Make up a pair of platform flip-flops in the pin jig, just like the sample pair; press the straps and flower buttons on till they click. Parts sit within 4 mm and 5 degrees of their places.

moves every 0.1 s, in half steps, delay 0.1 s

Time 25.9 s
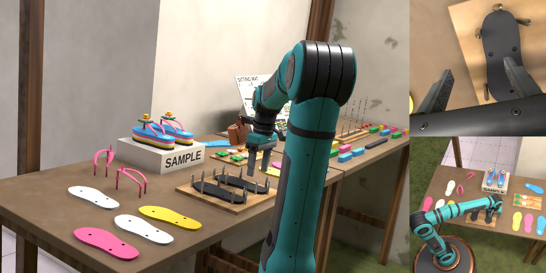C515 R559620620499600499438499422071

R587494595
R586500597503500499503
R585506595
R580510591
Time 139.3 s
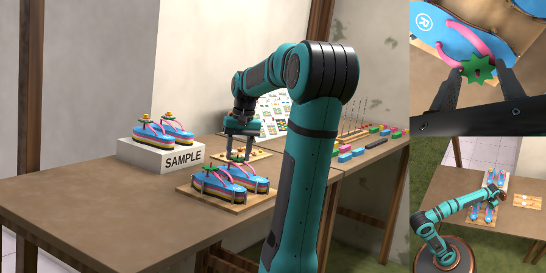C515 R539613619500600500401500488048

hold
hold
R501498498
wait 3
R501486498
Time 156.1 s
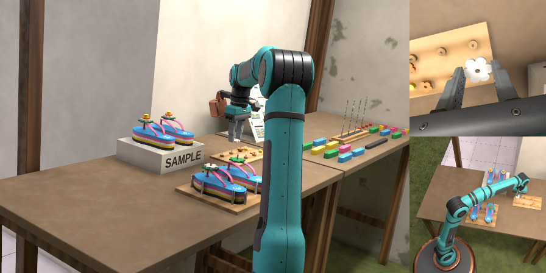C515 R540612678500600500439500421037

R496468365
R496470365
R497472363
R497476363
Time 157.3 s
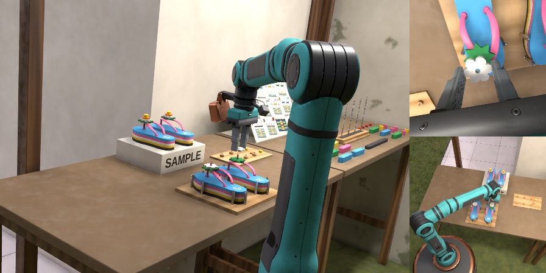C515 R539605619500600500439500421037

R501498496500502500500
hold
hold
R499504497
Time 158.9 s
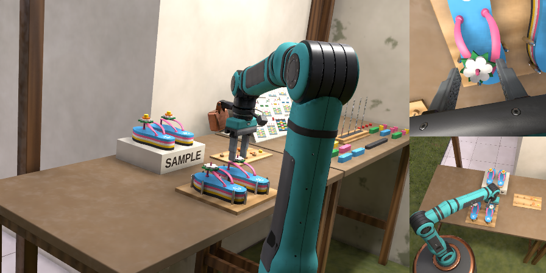C515 R539611619500600499438500422051

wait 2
R501484498
R501468503502498501500
R504448523502494501500
R506440549500486500500
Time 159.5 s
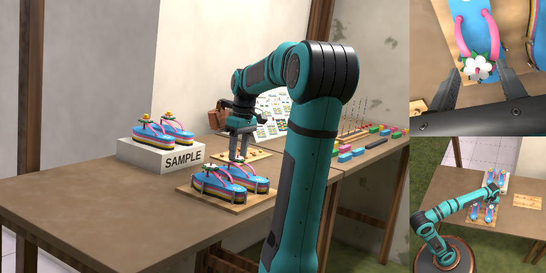C515 R539610619500600500438500422051

R511454587500478500500
R514478614500472500497
R517504629500470500500
R517516634500468500500
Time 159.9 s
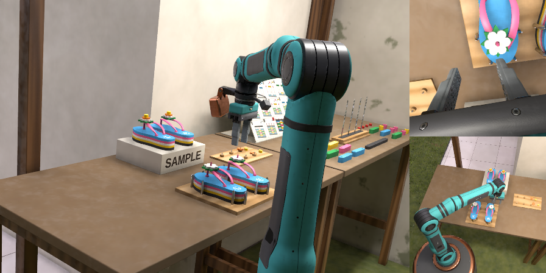C515 R540602632500600500447500415051

R517522634501468498500
R518524632503468499500
R516528631503468499500
R515530629502468501500
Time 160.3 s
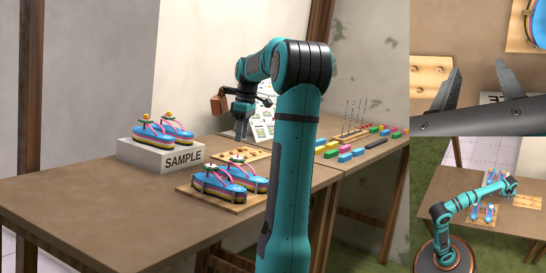C515 R543606659500600499467499406048

R515532629502468501497
R515532629502468501500
R515534629502468501500
R516534627500470500500
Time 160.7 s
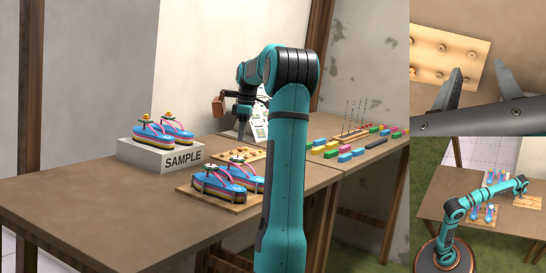C515 R546611679500600500483500401045

R516536627501470498500
R515536622503470499500
R513530605503474499500
R511522583502480501500
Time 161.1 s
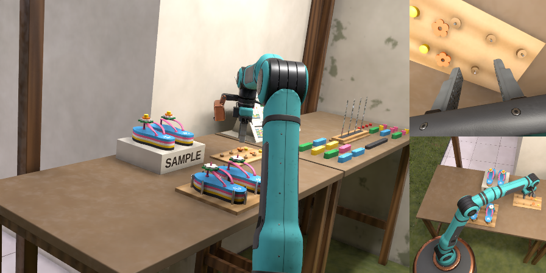C515 R548618702500600499502499400045

R506512553500486500500
R503506533
hold
hold
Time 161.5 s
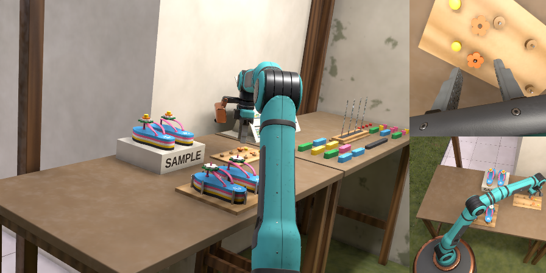C515 R550622714500600499512499401045

R499498497
hold
hold
R499510497
R499524497502500501500
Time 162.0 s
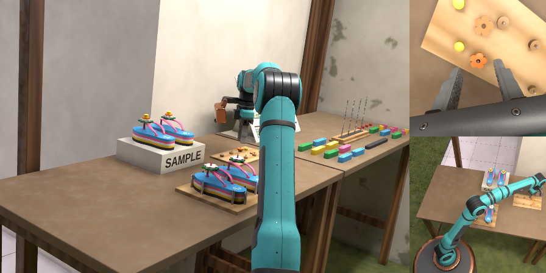C515 R550622715500600499513499401045

R499536497
R499536497
R501526496
R501516496
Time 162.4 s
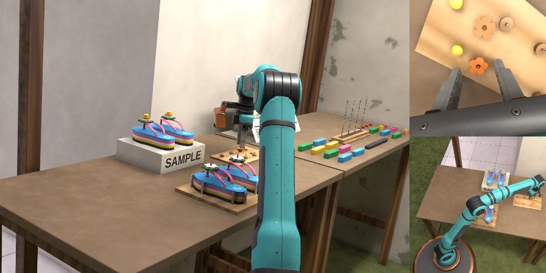C515 R550627715500600500513500401045

hold
R499500497
hold
R499496497500500500460
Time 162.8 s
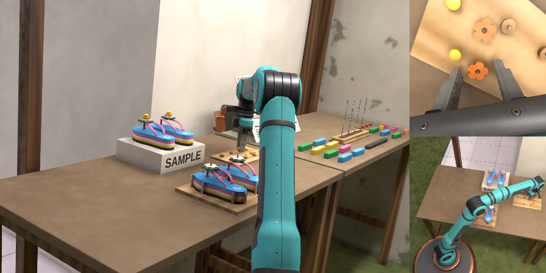C515 R550630714500600500513500401045

R499496497500500500460
R499496497500500500460
hold
hold
hold
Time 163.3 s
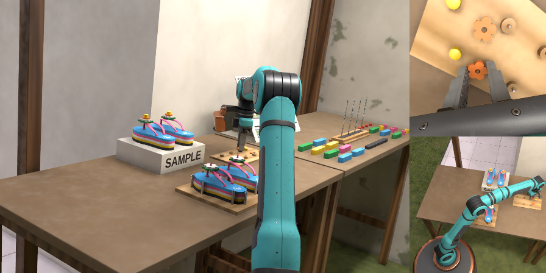C515 R550630714500600500513500401025

R501484498
R500470494
R494448475
R485434448
R477432415
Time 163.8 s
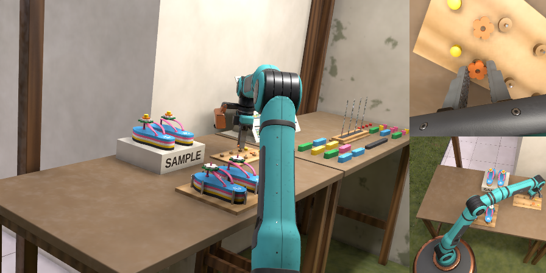C515 R550626714499600500513500401025

R470438394
R469452380
R468458378
R466464375
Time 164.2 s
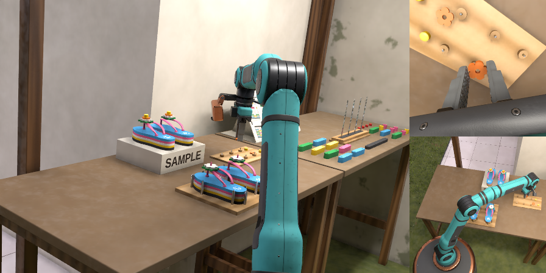C515 R545616697500600500513500401025

R465468373
R466470371
R466472371
R465474373
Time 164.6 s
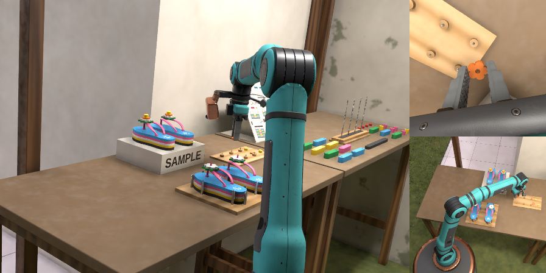C515 R539610673500600501513501401025

R465478373
R465480373
R466480371
R466482371
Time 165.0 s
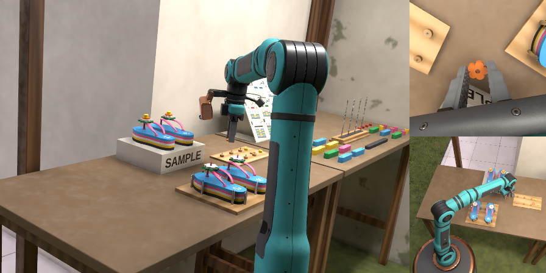C515 R533606650500600500513500401025

R466484371
R466486371
R466488371
R466490371
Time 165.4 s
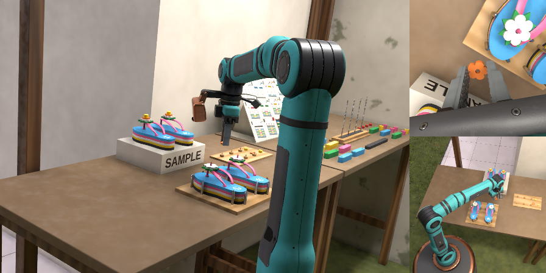C515 R528604631500600500513500401025

R466492371
R465496373
R468500378
R474506397
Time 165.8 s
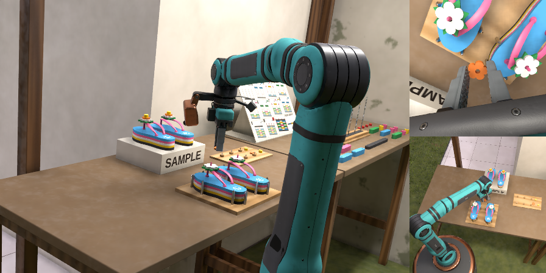C515 R522603608500600501513501401025

R480508420
R486508450
R492506469
R497502486
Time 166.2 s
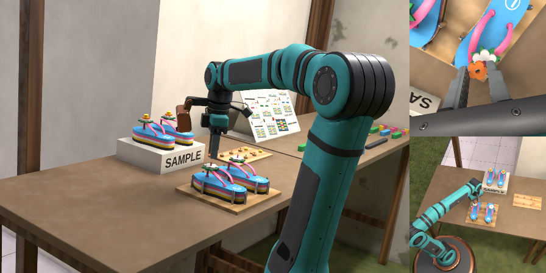C515 R518605593500600500513500401025

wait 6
R503498499
hold
hold
hold
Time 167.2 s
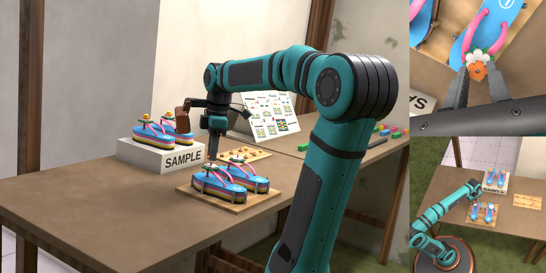C515 R517605591500600500513500401025

R501506498
R501514498502502501500
R501522498
R501522498
R501518498
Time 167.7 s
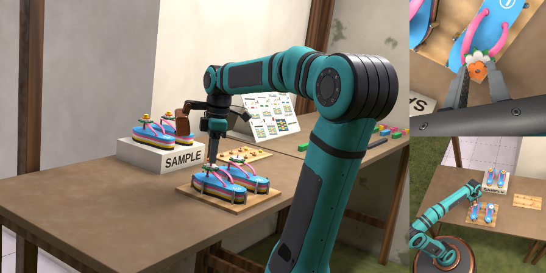C515 R517608591499600500512501401025

R501512498
hold
R501502498500500500514
hold
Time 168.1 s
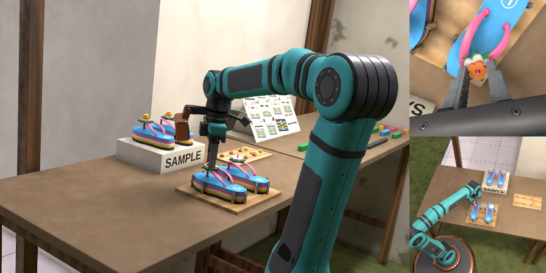C515 R517610591499600501512501401026

hold
hold
hold
hold
R501484498
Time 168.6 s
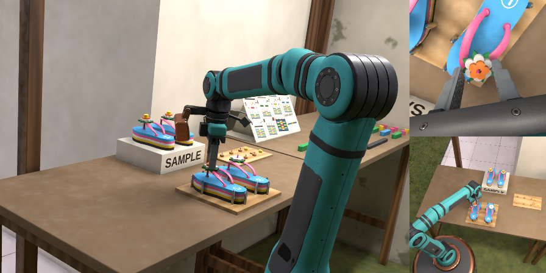C515 R517611591499600501512501401039

R503470503
R511454523500508500500
R520448550500518500500
R532460582500532500500
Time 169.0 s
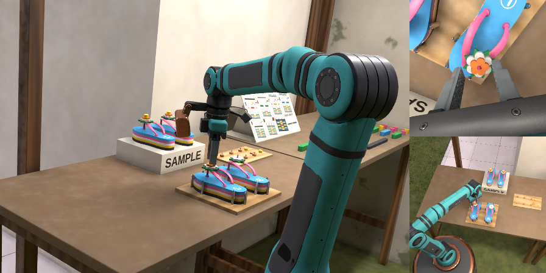C515 R518605593499600501509501400039

R541478604500540500500
R547498617500544500500
R548508621500544500503
R548514621501544498500
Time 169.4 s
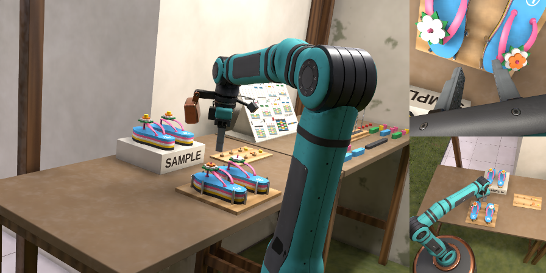C515 R524602609499600500489500401039

R548516621501546498500
R548520620501546498500
R546520619501546498500
R546522619503544499500
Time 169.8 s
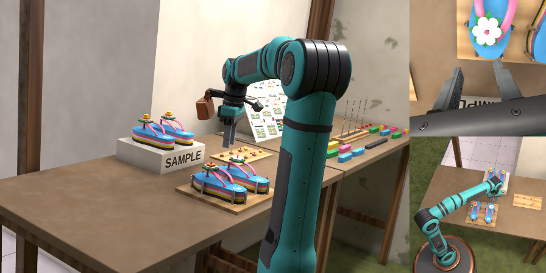C515 R533605633499600500459499409042

R546524621503544499503
R546526621503544499500
R546526621500546500500
R546526619500546500500
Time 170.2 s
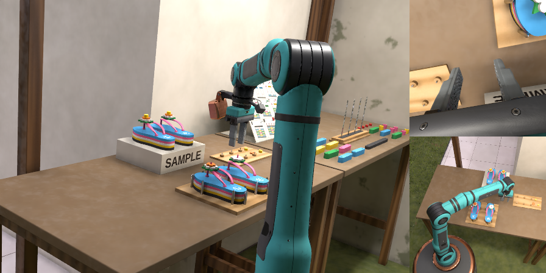C515 R541610654500600500436500423045

R546526619500546500500
R546528619503544499500
R544528618503544499500
R544530618503544499500
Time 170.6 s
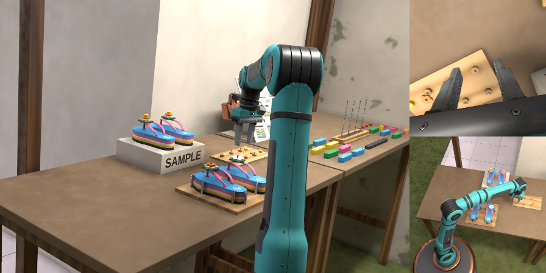C515 R549615676499600500417499444045

R545528616501544498500
R545528616501544498500
R544528614501542498500
R537524598502538501500
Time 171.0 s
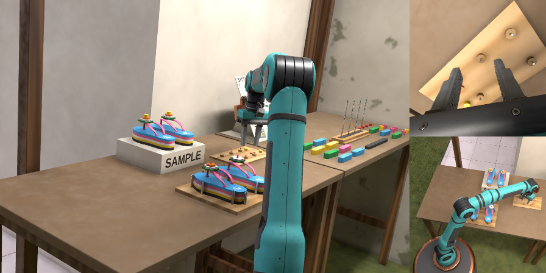C515 R557620697500600500405500468045

R529520579502530501500
R520510552502520501500
R513504530501512498500
hold
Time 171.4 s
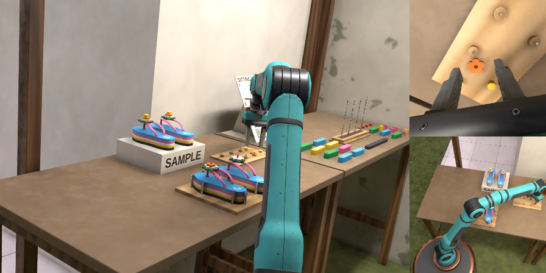C515 R562624709499600500401499484045

R501498503
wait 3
R499496497
R497496497
hold
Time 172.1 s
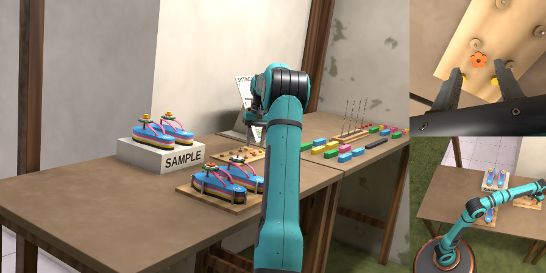C515 R563624711500600500401500486045

hold
hold
R501508498
R499522496502502501500
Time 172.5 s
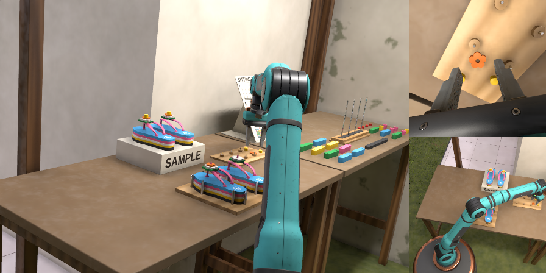C515 R563624711500600500401500486045

R499534496
R499534496
R501526498
R501516498
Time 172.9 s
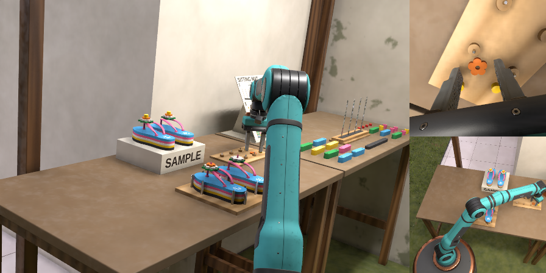C515 R563630711500600501401500487045

R499506497
hold
hold
R501496498500500500460
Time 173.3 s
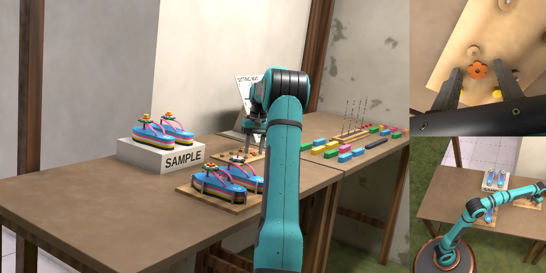C515 R563632711500600501401500487045

R501498498500500500460
R501498498500500500460
R499498497500500500474
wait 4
R499484497
R498468493
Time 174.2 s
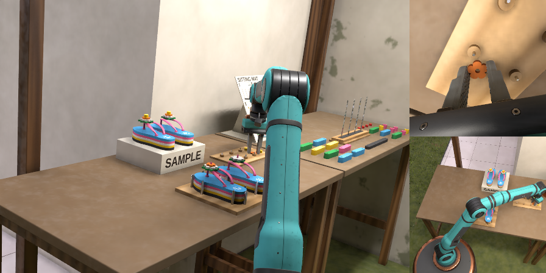C515 R563632711500600500401500487025

R493444472
R486428446
R478426413
R471432392
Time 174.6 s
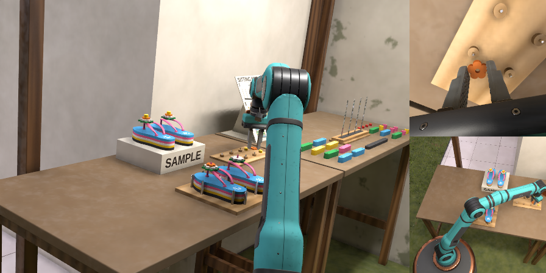C515 R561623706500600501401500487025

R470444378
R467452373
R466458371
R464462370
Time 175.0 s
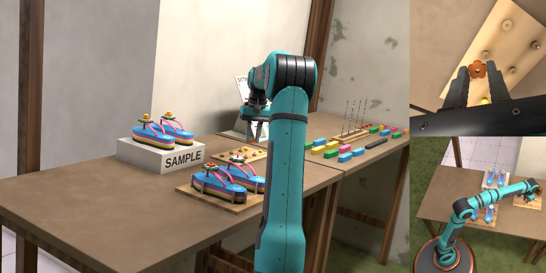C515 R557614688500600501401500487025

R467464369
R467468369
R467470369
R465474368
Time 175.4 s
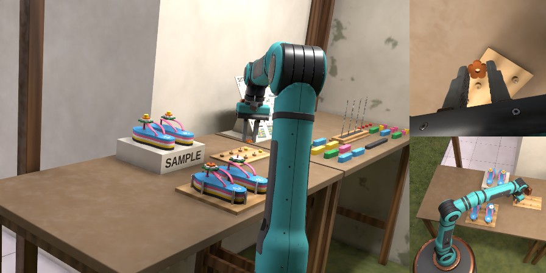C515 R551608665500600501401500487025

R465476368499502502500
R465478368
R465482368
R467486373
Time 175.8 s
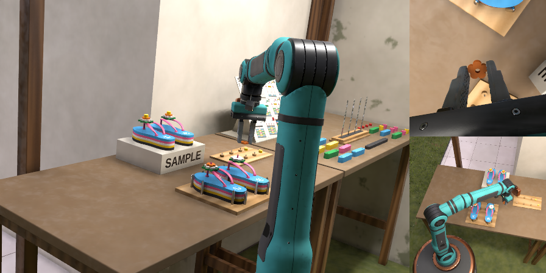C515 R545605642500600501401500488025

R470494389
R478500413
R486508444
R492510469
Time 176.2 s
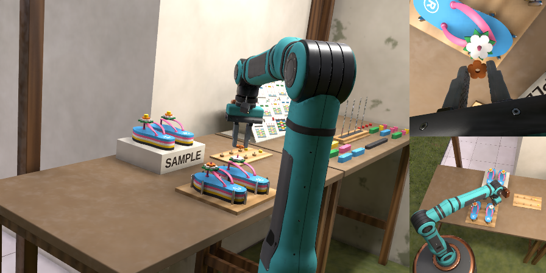C515 R539603622500600501401500488025

hold
hold
hold
R501504498
R503512499501500498500
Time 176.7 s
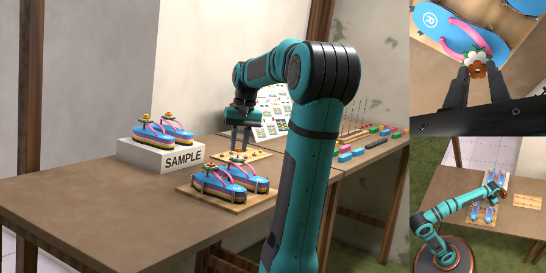C515 R538605619499600500401499488025

R503520499
R501524498
R501520496
R501514498
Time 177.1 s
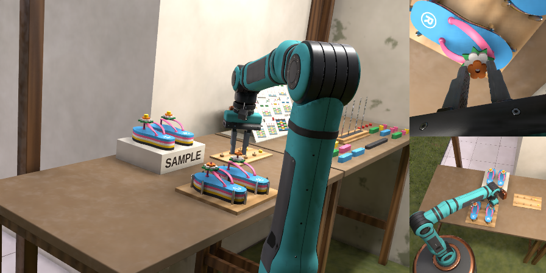C515 R539608619500600501401500488025

hold
R499500497500500500514
hold
hold
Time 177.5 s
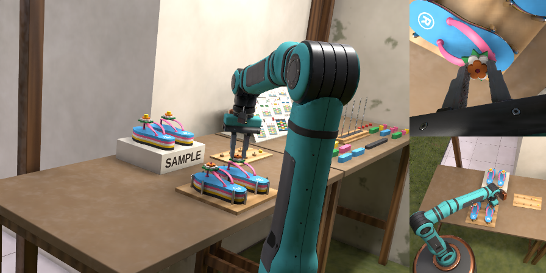C515 R539610619500600501401500488035

R501498498
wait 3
R501484498
R501470503
R508454524502494501500
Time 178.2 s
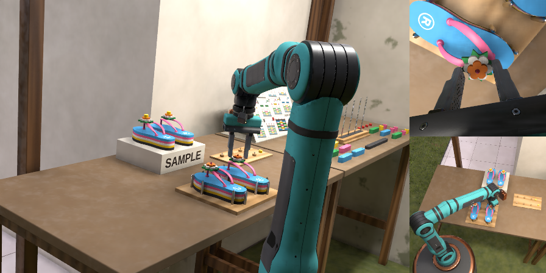C515 R539609619500600500401500488039

R518450551502488501500
R529462585500480500500
R535482608500476500497
R539502621498472499500
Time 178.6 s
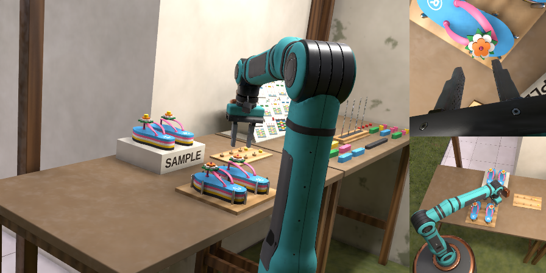C515 R541602626500600501402500482039

R541514623500472500500
R541520621500472500500
R541522621503472499500
R541526621503472499500
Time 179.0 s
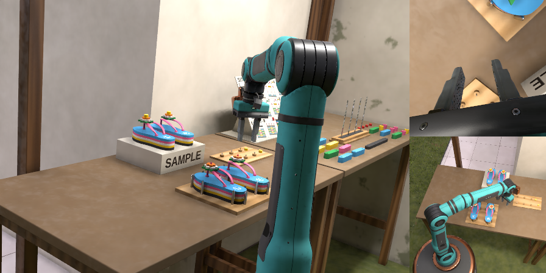C515 R548604648499600500406499466037

R539526621503472499497
R539530621500472500500
R539530621500472500500
R540532619500472500500
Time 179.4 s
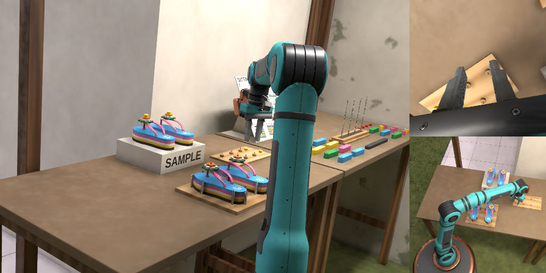C515 R555609670500600500413500450033

R538532618503472499500
R538532618503472499500
R540532619503474499500
R538534618500474500500
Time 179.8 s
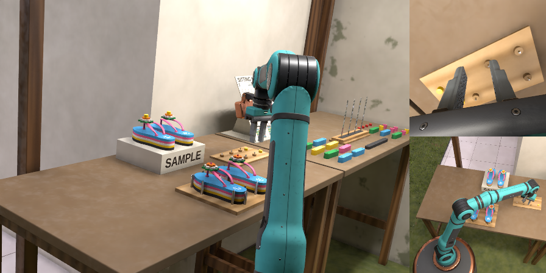C515 R562615691500600500423500436033

R536532613500474500500
R532528594501478498500
R525520573503482499500
R515510546
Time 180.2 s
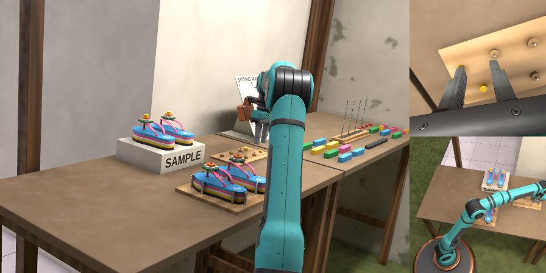C515 R569621712500600499434499425033

R508504526502494501500
R504500512
R501498503500498500500
hold
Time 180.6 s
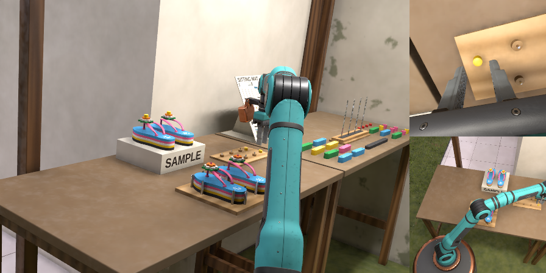C515 R571623719500600500438500421033

hold
R499510497
R497524497
R497536497
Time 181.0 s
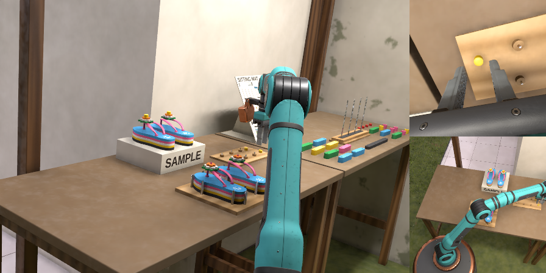C515 R571624719500600500439500421033

R499536497
R499526496
R501516498
hold
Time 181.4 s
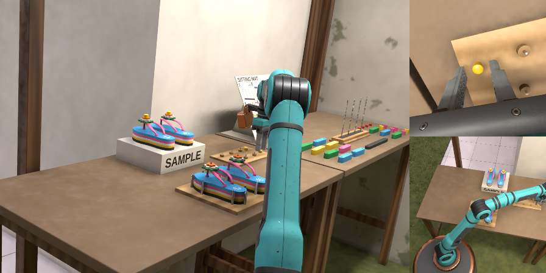C515 R571630719500600500439500421033

R499500497
hold
R499496497500500500467
hold
